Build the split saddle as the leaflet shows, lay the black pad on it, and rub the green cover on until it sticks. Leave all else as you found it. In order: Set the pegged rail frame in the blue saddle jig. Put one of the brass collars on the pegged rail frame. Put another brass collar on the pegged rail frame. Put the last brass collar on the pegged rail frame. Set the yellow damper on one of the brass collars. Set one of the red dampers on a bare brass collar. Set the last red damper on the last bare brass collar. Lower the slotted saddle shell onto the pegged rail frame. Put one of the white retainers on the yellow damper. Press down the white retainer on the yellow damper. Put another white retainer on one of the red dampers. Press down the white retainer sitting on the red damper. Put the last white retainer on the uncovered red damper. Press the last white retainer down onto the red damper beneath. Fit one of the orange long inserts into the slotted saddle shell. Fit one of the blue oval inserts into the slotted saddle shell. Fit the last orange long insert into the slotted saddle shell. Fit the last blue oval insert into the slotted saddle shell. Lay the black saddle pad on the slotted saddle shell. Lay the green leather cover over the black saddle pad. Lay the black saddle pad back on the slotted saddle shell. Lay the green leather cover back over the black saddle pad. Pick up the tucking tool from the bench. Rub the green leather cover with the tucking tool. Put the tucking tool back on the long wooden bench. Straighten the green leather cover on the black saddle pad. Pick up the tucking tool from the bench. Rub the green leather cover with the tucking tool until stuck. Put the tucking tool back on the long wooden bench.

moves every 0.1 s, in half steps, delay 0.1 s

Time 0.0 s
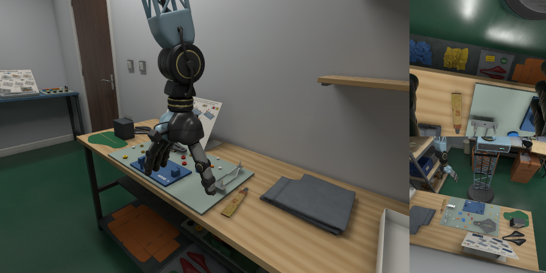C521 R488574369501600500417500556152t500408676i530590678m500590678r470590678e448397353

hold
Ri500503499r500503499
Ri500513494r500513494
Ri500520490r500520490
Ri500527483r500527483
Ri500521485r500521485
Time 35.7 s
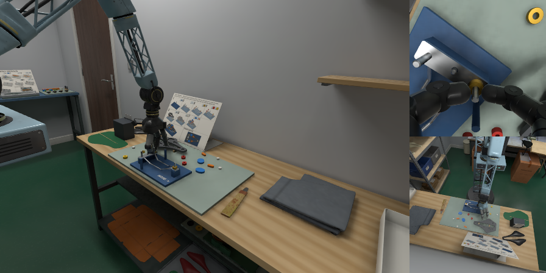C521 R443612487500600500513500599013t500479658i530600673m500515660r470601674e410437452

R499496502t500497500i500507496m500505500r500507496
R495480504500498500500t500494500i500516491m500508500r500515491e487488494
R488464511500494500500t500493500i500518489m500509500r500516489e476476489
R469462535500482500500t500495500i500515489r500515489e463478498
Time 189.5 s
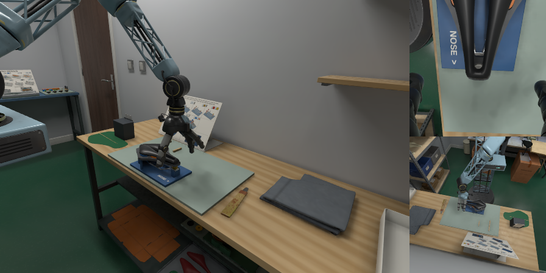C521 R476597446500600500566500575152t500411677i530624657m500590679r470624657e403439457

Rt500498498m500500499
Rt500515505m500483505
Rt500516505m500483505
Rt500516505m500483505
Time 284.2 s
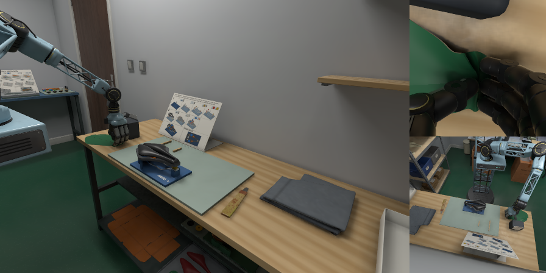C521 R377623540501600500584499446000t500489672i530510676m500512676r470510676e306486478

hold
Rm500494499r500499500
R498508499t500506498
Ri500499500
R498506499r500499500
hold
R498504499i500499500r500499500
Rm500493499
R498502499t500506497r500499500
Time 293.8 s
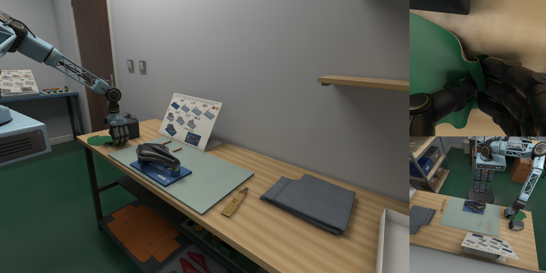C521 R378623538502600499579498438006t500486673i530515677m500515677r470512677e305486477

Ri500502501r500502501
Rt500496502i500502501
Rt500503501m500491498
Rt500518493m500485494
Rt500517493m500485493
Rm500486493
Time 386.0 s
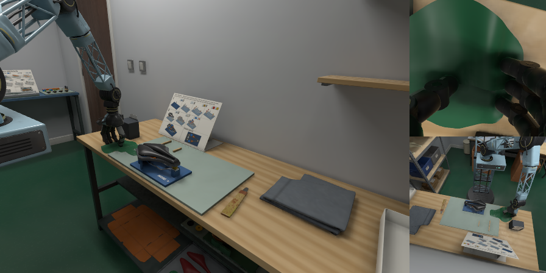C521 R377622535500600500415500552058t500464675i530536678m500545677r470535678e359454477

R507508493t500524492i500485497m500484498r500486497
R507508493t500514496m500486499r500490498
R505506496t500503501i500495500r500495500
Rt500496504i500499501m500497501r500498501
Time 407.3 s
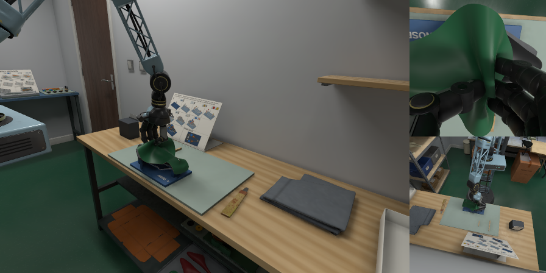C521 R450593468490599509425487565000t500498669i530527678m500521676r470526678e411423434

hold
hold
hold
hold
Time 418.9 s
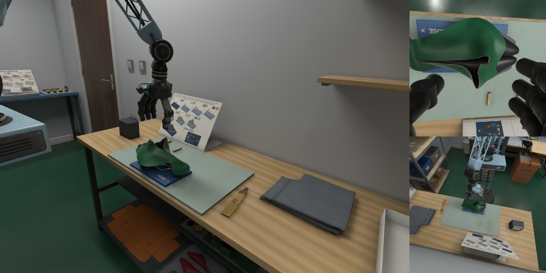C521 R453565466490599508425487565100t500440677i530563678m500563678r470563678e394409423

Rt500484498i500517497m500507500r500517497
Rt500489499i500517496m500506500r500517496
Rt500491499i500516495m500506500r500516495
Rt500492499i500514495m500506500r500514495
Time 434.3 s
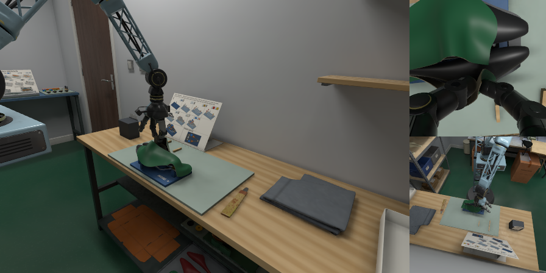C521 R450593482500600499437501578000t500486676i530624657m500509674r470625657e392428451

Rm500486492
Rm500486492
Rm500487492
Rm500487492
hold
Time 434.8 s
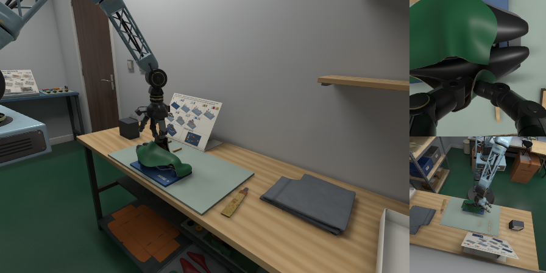C521 R450593482500600499437501578000t500482678i530624657m500502670r470625657e392428451

hold
Rm500488492
hold
hold
Rm500488492
hold
hold
Rm500488492
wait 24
R498498499501506498500m500489492
R497494501501510498500
R497492501500514500500
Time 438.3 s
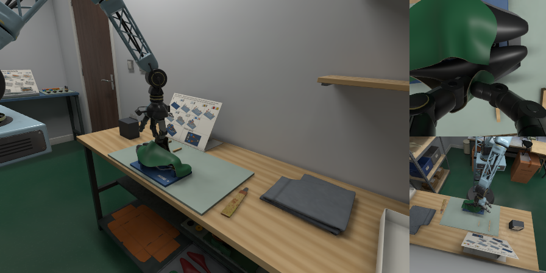C521 R450593482501600499439501579000t500481678i530624657m500500668r470625657e391428451

R499492502500516500500m500488492
R500492500500518500500
R499490502500520500500
R496488502500524500500
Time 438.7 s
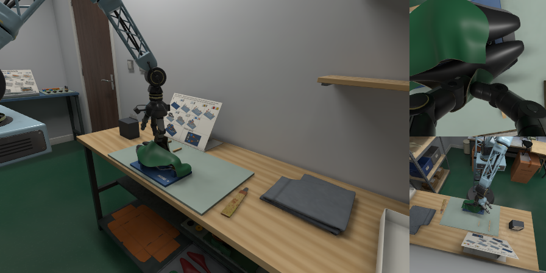C521 R449591482501600499450501586000t500481678i530624657m500500667r470625657e389428452

R496488502500528500500
R497490501502526501500
R497494501502524501500e488500504
R497494501502522501500
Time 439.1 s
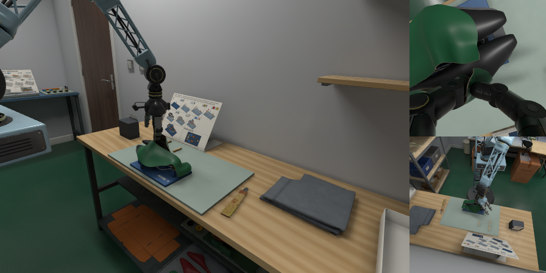C521 R449589483500600500467500594000t500481678i530624657m500500667r470625657e386427452

R495494504502522501500
R496494502504522500500
R494496501504522500500
R494496501504524500500
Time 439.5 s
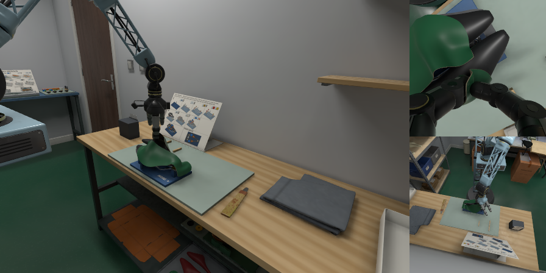C521 R448588483500600503484497599000t500481678i530624657m500500667r470625657e384426451

R492496502504524500500
R492496502506524502500
R490496501507524500500e492494495
R490498501507522500500
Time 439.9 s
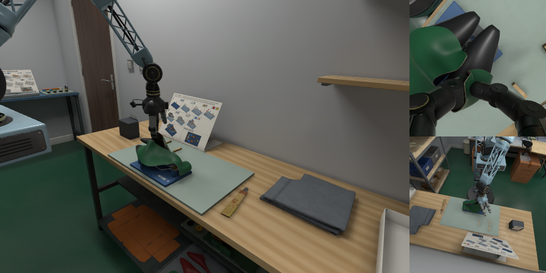C521 R446587484500600507502493600000t500481678i530624657m500500667r470625657e383425450

R488498504507522500500m500489492
R489498502507522500500
R489498502507522497500
R486500503507522497500
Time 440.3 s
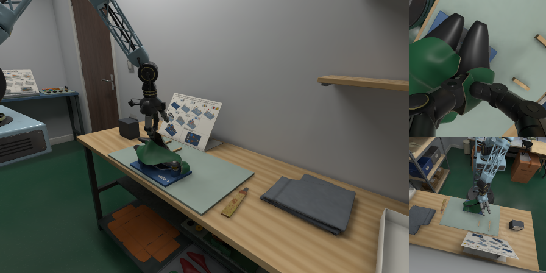C521 R444587484502599512519488598000t500481678i530624657m500500666r470625657e382423448

R485500502508522498500m500489492
R486500503508520498500
R485502502508518498500
R486504503507518497500
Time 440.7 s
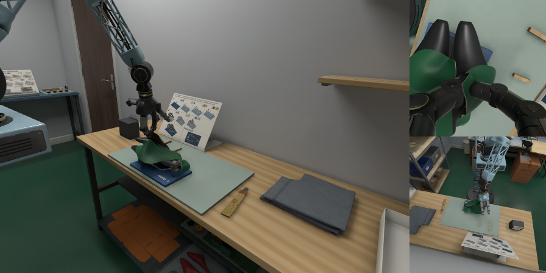C521 R441587485506598517534482592000t500481678i530624657m500499666r470625657e381420446

R486504503508518495500
R481504504512520496500e514488478
R478506505513522494500e532484468
R483506504510516495500m500489492e546486465
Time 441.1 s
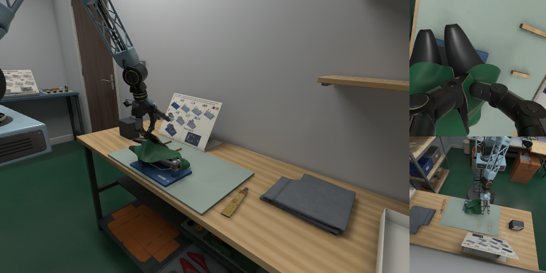C521 R437588486512597522546475585000t500480678i530624657m500499666r470625657e384418441

R490504501507510497500e549490467
R491504499504506498500e524496484
R489506498503506499500e480504513
R492506502504506498500e447510535
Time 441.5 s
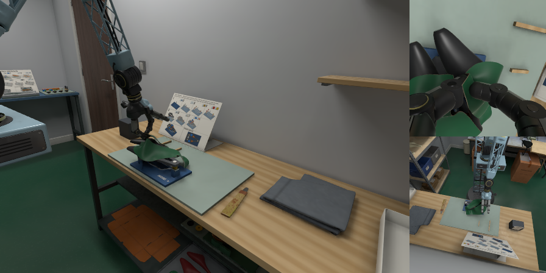C521 R435589486516595525552470580000t500480678i530624657m500499666r470625657e388417439

R492506505507506497500
R493504503508506495500
R493506503506504494500
R493506503506504494500
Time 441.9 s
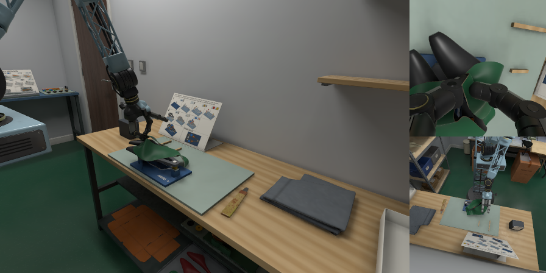C521 R433591487519594529555465576000t500480678i530624657m500499666r470625657e375421447

R496504502505504496500e446520530
R494504501503502495500
R494504501
R497504501502502497500
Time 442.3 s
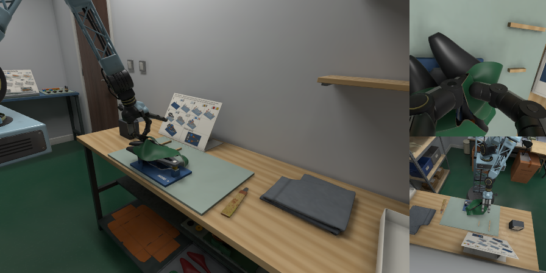C521 R432592487523592531555461574000t500480678i530624657m500499666r470625657e366424452

hold
Rm500489492
hold
hold
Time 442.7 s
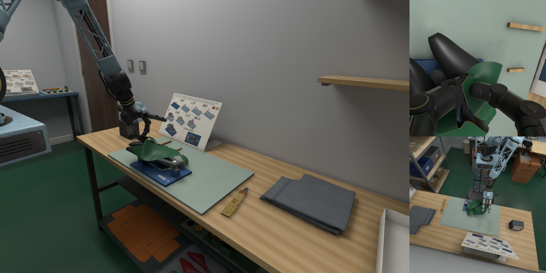C521 R432592488524592532555460573000t500480678i530624657m500499666r470625657e364425454

hold
hold
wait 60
R502496501
R502492501
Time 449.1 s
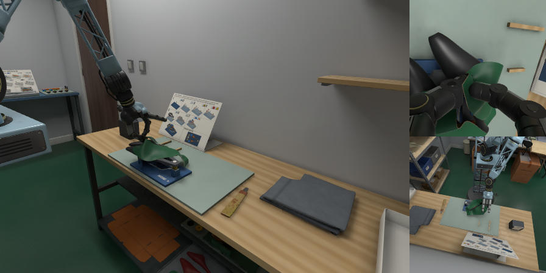C521 R432592488524592532555460573000t500480678i530624657m500499665r470625657e364425453

R503490502499500502500
R506488502
R511488502498500503500
R512490503
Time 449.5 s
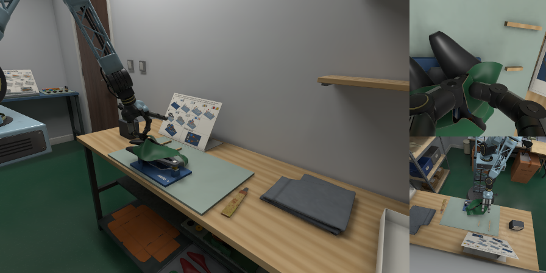C521 R433590488523592531556462574000t500480678i530624657m500499665r470625657e369422450

R521490504495500504500
R524492503492500505500
R531492500495500504500e564486470
R530496498497500505500e544496483
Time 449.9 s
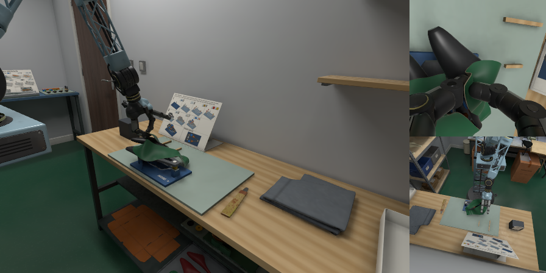C521 R438588489521594527557466575000t500480678i530624657m500499665r470625657e381418443

R523500498495500504500e528502494
R525500494496500502500e512504500
R521498492496500502500
R514500492
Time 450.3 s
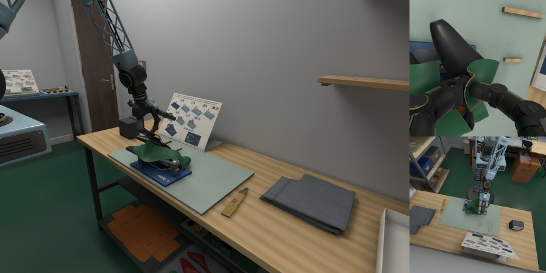C521 R443588488518595525557469576000t500480678i530624657m500499665r470625657e384419443

R512500496
R512500496
hold
hold
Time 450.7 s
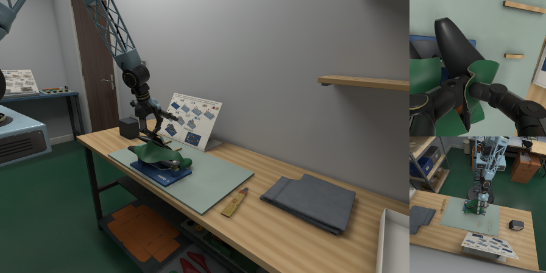C521 R445588487518595524558470576000t500480678i530624657m500499665r470625657e385420443

hold
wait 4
R501500498
hold
hold
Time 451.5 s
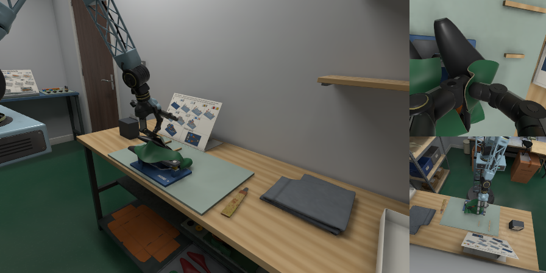C521 R445588487518595524558470576000t500480678i530624657m500498665r470625657e385420443

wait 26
R503500499
R507500497
R511500493
R513500491
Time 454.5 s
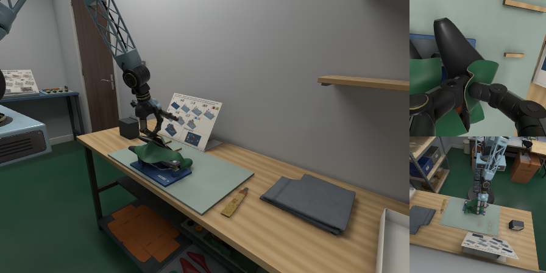C521 R446588486518595524557470576000t500480678i530624657m500498665r470625657e386420443

R514500490
R515502488
R514502485
R511502486
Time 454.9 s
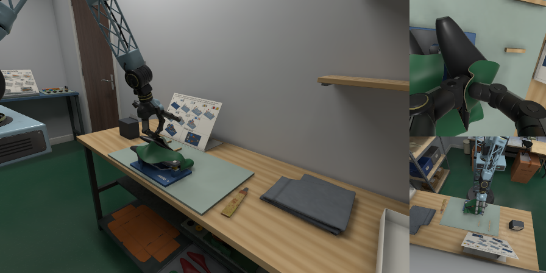C521 R449588484518595524558470576000t500480678i530624657m500498665r470625657e389420442

R509500489
R507500493
hold
hold
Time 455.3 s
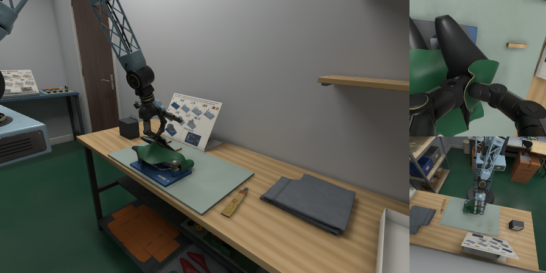C521 R451588482518595524558470576000t500480678i530624657m500498664r470625657e391420441

hold
hold
hold
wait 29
R500500500499504502500
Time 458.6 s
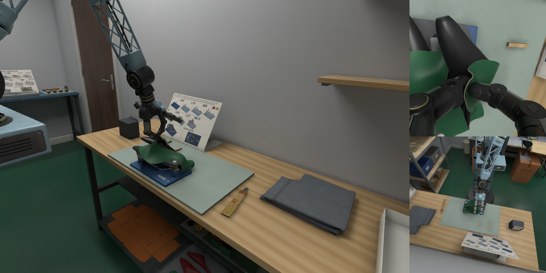C521 R451588482518595524558470576000t500480679i530624657m500498664r470625657e391420441

R501500498499510502500
R498500499500514500500
R499500497498516499500
R500500496497520501500
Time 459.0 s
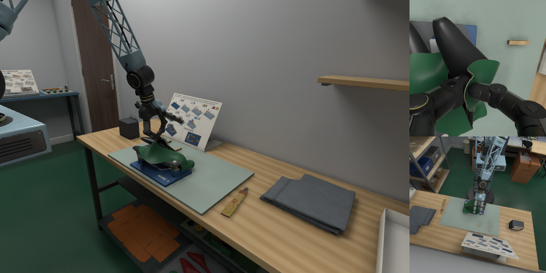C521 R451588482519595522563470571000t500480679i530624657m500498664r470625657e388420443

R499500497499524502500
R499500497499528502500
R503500495497528501500
R500502496497528501500
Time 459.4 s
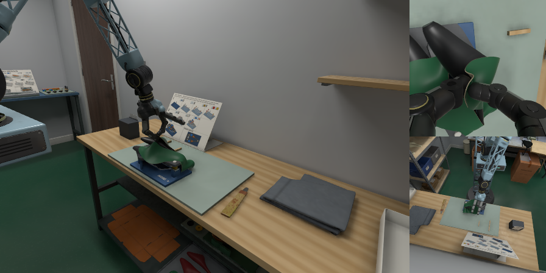C521 R451588481522596518576472558000t500480679i530624657m500498664r470625657e379423449

R499502497497526501500
R500502496496522502500
R499502497498518503500e460522529
R500502496499516502500
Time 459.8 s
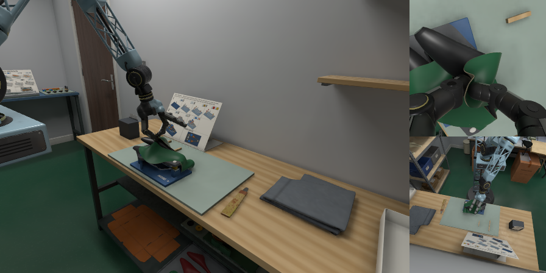C521 R451589480523597512586474544000t500480679i530624657m500498664r470625657e370428456

R502500497498512499500
R501500498498506499500
R500500500
hold
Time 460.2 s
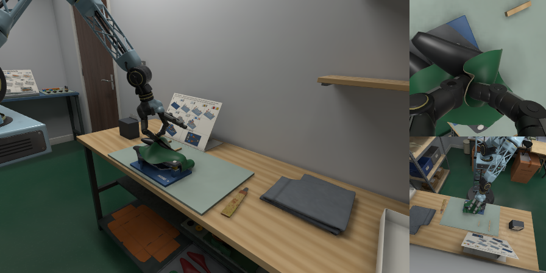C521 R451589480523597510589475538000t500480679i530624657m500498664r470625657e367429458

hold
hold
hold
hold
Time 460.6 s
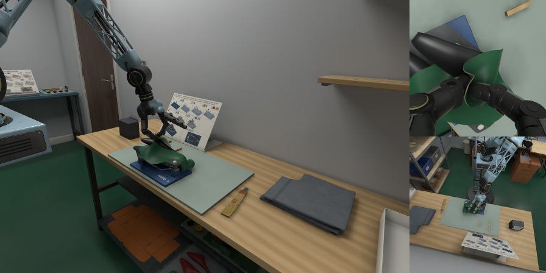C521 R451589479523597509589475538000t500480679i530624657m500498664r470625657e367429458

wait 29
R500500500500498504500
R502500501497494508500
R502500501496490510500
R502498501496490510500
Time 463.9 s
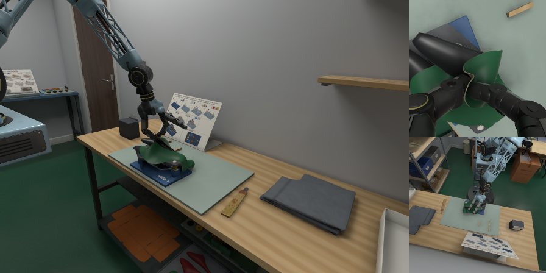C521 R452589479520598509589478541000t500480679i530624657m500498664r470625657e368430458

R502498501496488510500
R502498501494484510500
R502500501493480512500
R502500504493478512500
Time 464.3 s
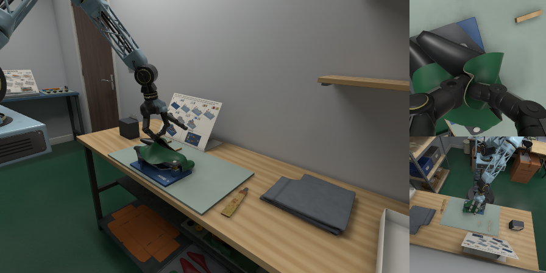C521 R452589480512599507585487551000t500480679i530624657m500498664r470625657e371431459

R501500503493474512500
R502498504493470512500e515510510
R501498503492470509500
R501500503494474506500
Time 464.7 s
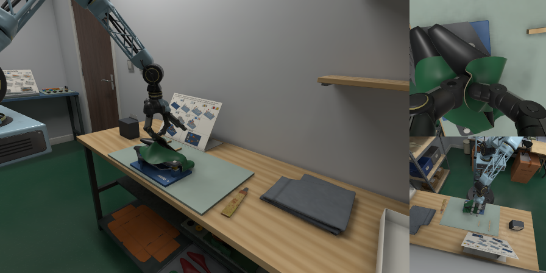C521 R452588481503600502573497568000t500480679i530624657m500498664r470625657e374434461

R501502503494476506500
R502500501494476506500
R501500503495472504500
R500500504495468504500
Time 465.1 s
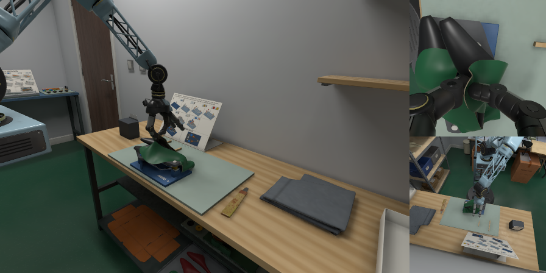C521 R452589481499600498559503581000t500480679i530624657m500498664r470625657e377434462

R498500503495466504500
R499500502495466504500
R498498503493466503500e500506504
R498500503494464501500
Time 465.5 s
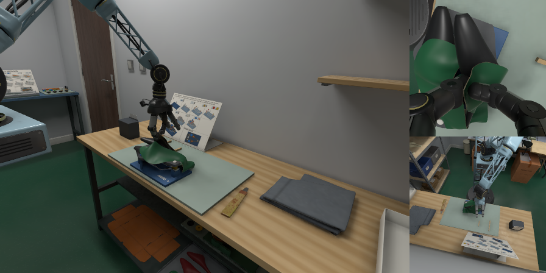C521 R451589481497600493536507593000t500480679i530624657m500498664r470625657e378435462

R498500503494464501500
R501500503494464501500
R501500503496464500500e495502504
R498500503496464500500
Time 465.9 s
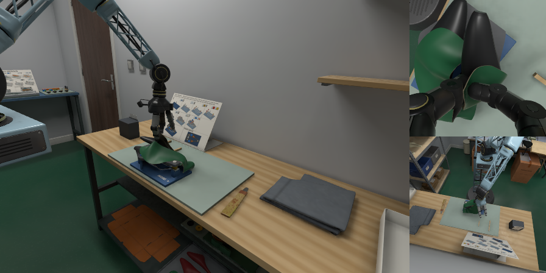C521 R451589482499599489510512599000t500480679i530624657m500498664r470625657e378435462

R497500501496464500500
R499500502496466500500
R499500502496466500500
R497502501497466501500
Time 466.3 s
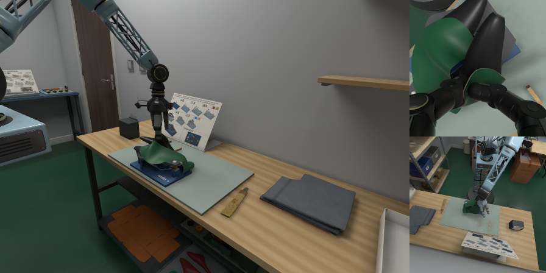C521 R451589482502599485483515597000t500479679i530624657m500498664r470625657e378434461

R498502499498468499500e496496495
R498502499498468499500
R497502501497470498500
R500500500497472498500
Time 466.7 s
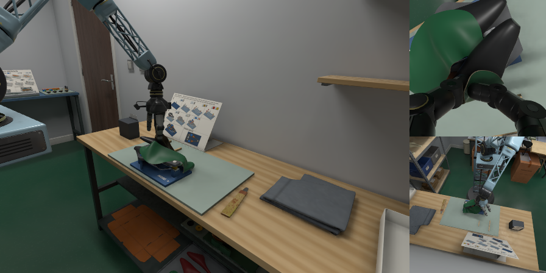C521 R450589483507599485460517590000t500479679i530624657m500497663r470625657e377433460

R498500499498474499500
R498500499498474499500
R498502499498476499500
R499502502500478500500
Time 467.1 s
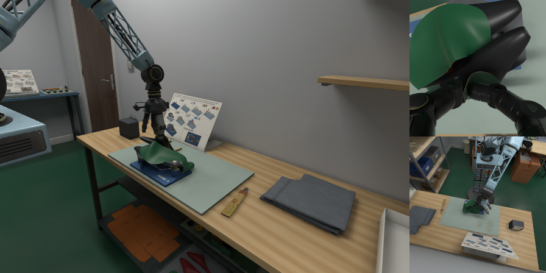C521 R450590482511598485443519580000t500479679i530624657m500497663r470625657e378432459

R500500500500480500500
R501500498498480499500e496496500
R498502499499476497500
R498502499499472497500
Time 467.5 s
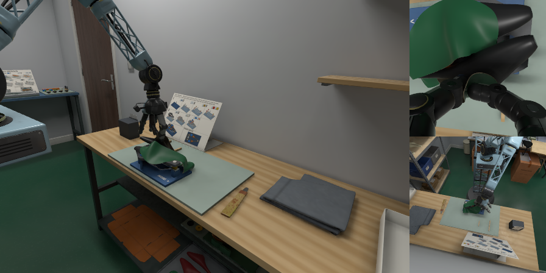C521 R450590483514598486431520570000t500479679i530624657m500497663r470625657e378431458

R499502497498472499500
R501500498498476499500
R500502500500478500500
R498500499500480500500
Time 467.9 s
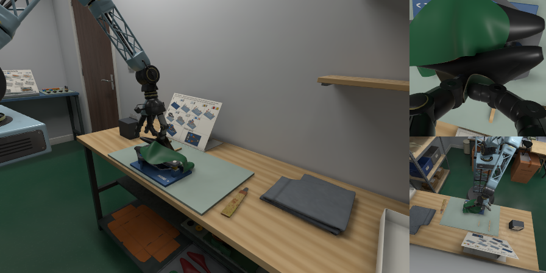C521 R450590483517598488419521554000t500479679i530624657m500497663r470625657e379429456

R499500497501484498500
R498502499501488498500
R500502500500492500500
hold
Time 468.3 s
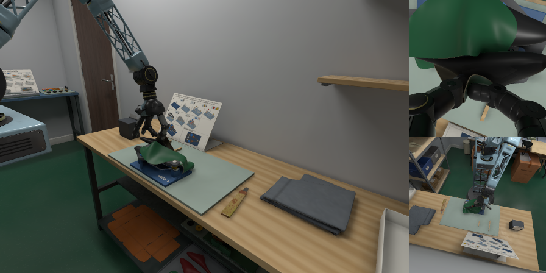C521 R450591482519598490413521545000t500479679i530624657m500497663r470625657e380428455

hold
hold
hold
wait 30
R497508501498500496500
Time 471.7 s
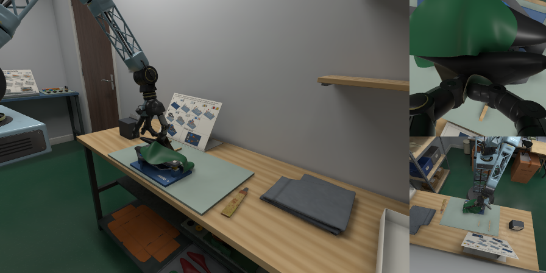C521 R450591482519598490413521544000t500479679i530624657m500497663r470625657e380428455

R493518503495500492500
R491524504495500490500
R492522502494500487500
R496518500
